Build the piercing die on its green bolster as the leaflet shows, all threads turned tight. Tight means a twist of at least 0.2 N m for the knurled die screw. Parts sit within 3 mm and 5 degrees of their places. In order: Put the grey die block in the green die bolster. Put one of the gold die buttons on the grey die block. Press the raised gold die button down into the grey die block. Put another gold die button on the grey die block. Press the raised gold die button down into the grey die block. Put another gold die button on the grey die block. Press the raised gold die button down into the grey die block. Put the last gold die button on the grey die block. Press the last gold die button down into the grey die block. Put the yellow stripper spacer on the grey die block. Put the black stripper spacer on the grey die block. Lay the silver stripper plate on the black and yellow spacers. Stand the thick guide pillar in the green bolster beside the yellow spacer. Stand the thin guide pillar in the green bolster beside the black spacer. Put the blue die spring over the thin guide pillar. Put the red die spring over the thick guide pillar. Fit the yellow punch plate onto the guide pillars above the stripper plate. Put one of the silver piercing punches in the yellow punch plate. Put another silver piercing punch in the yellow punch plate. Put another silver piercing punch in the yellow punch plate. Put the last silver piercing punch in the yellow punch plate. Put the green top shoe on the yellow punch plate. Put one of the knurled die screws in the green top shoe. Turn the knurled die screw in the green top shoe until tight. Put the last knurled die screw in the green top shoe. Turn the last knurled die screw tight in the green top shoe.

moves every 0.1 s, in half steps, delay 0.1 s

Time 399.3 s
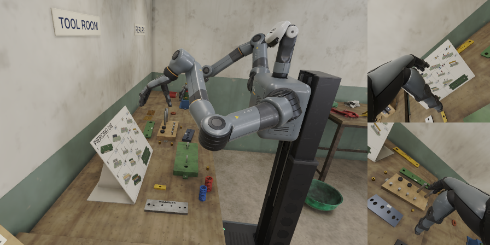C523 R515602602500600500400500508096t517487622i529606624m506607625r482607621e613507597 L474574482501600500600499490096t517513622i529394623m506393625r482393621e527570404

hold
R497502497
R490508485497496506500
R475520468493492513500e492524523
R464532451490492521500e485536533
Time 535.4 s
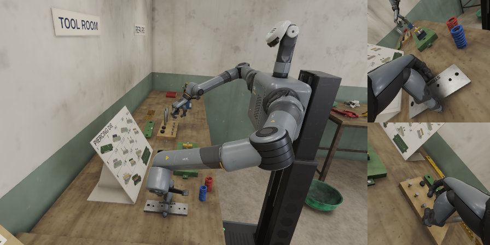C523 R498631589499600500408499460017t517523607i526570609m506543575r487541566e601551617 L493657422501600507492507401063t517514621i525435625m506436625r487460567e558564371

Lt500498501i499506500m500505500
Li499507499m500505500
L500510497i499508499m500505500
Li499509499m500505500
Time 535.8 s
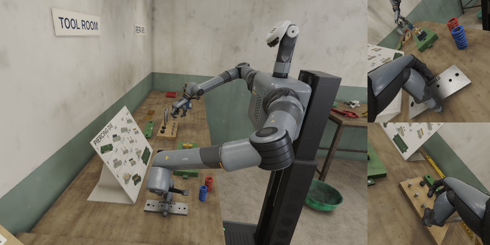C523 R498631589499600500408499460017t517523607i526570609m506543575r487541566e601551617 L493657423502600508492508401058t517515621i525438626m506443625r487460567e558564371

Lm500505500
Lt500490503i500504498m500501499
Lt500475505i499509496m500507496r500500499
Lt501459505i499512495m500513492r500500497
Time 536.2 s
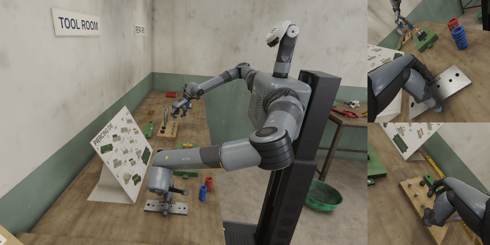C523 R498631589499600500408499460017t517523607i526570609m506543575r487541566e601551617 L493657423502600508492508401054t517516621i524444625m506446625r487460567e558564371

Lt501449502i499518492m500519489
Lr500500497
Lt502452501m500520488r500500497
Lt502453501r500500497
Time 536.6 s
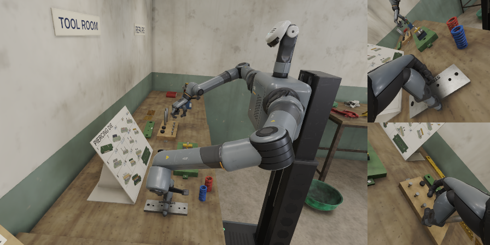C523 R498631589499600500408499460017t517523607i526570609m506543575r487541566e601551617 L493657422501600507492507401050t516511622i524444625m506444625r487460564e558564371

Lr500500497
hold
Lr500499497
hold
hold
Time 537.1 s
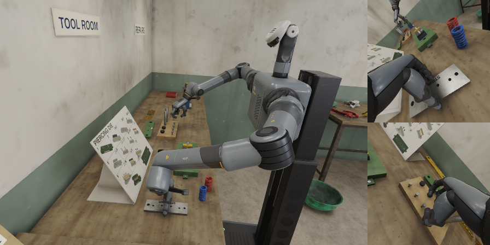C523 R498631589499600500408499460017t517523607i526570609m506543575r487541566e601551617 L493657422501600507492507401050t516511622i524444625m506444625r487460559e558564371

Lt502454501r500499498
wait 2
L501508499
L501504499
L501502499
L501498499
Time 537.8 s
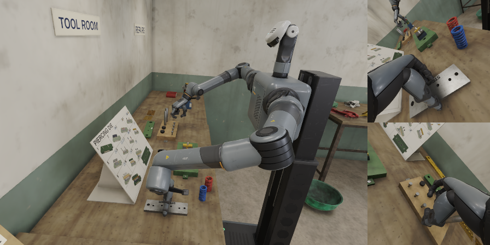C523 R498631589499600500408499460017t517523607i526570609m506543575r487541566e601551617 L493657422501600507492507401050t516511622i524444625m506444625r487458556e558564371

L501494499
L500492500
L500486500
L500482500
